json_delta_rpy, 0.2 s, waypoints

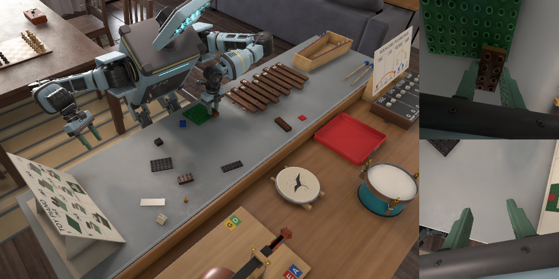R 321 -489 148, 46 20 -86, 49 -87 6, 50. L 367 94 47, 1 1 -100, -1 100 1, 30. Base. Camera 1292 -659 1039, -55 44 -71, 62 79 0

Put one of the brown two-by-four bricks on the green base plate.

{"right": {"position": {"x": 48.3, "y": 38.3, "z": -13.9}, "rotation": {"roll": -4.6, "pitch": 3.1, "yaw": 5.9}}, "left": {"position": {"x": -42.4, "y": -4.8, "z": -2.6}, "rotation": {"roll": -0.2, "pitch": 0.3, "yaw": 4.3}, "grip": 0.00}}
